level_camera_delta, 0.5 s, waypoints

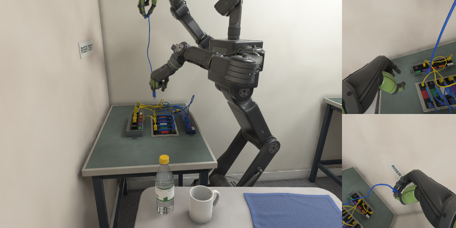R -123 -64 1244, -22 97 4, -91 -19 -38, 4, tips 15 37 124, 24 56 125, 6 55 126, -10 43 56, -22 42 51. L -62 275 1068, -9 94 33, 96 0 27, 16, tips 15 -25 124, 15 -69 125, 6 -43 74, -10 -41 66, -21 -39 59. Base. Camera 553, 0 35 94, 100 1 0

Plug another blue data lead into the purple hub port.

R500500500500500500496t502517494i498491496m500492497r500500500l500500500 L500500500500500500499t500500500i500501500m500500500r500500500l501500499 B500500500
